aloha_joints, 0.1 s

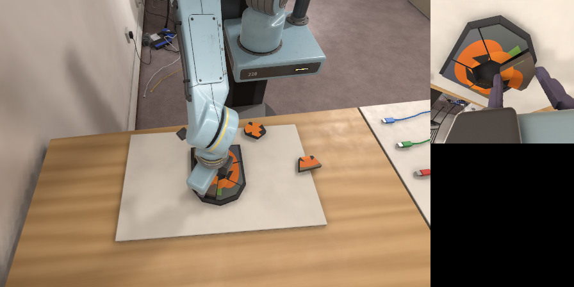R joints 45 52 31 93 -49 54 -66, 568 -238 57, -1 0 -100, 81 -59 -1, 52. Torso joints 477. Base. Camera 810 -260 575, -53 6 -84, 13 99 -1
[0.781, 0.905, 0.547, 1.616, -0.857, 0.938, -1.157, 0.72, 0.477, 0.000, 0.000, 0.000]

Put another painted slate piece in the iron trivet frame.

[0.784, 0.906, 0.550, 1.617, -0.861, 0.938, -1.174, 0.59, 0.477, 0.000, 0.000, 0.000]
